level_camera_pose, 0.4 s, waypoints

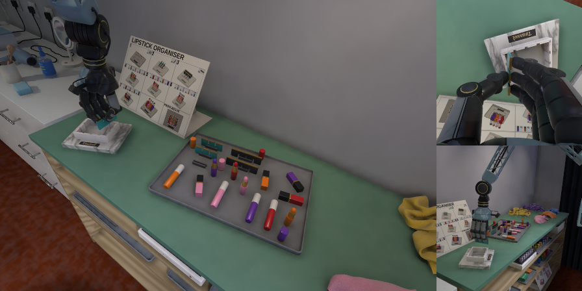R -352 466 674, -8 100 3, -91 -8 40, 0, tips 0 -12 176, 30 11 178, 0 11 178, -30 11 178. Camera 581, 5 65 76, 100 -8 0
R412617419492600503409492540000t500500500i500500500m500500500r500500500

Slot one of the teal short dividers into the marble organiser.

R394618425490599502402489514000t500509496i500495498m500495498r500496498
